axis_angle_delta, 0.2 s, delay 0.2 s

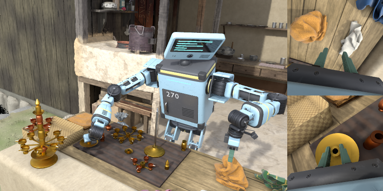R 513 -455 43, -32 -66 -68, -90 43 0, 26. L 435 437 237, -1 0 -100, 99 14 -1, 43. Base. Camera 1514 575 900, -80 -49 -34, -53 84 5

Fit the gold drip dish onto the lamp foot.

right position: -1.0 2.8 6.7; rotation: -0.02 0.04 -1.00 8.3; gripper: 0.0
left position: 0.0 0.0 0.0
base: 0.0 0.0 0.0
